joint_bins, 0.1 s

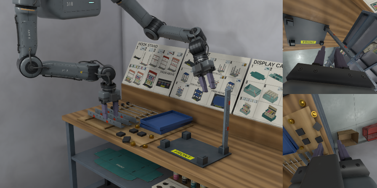R joints -5 8 -64 94 23 -83 59, 211 36 139, 3 -1 -100, -29 -96 0, 48. L joints 25 35 -23 78 -54 -30 -16, 607 276 284, 49 -31 -82, 86 2 50, 32. Torso joints 772. Base. Camera 1389 -1229 754, -59 76 -28, 79 61 -1

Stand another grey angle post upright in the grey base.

128 128 128 128 128 128 128 130 116 137 126 136 140 141 105 86 128 128 128 128
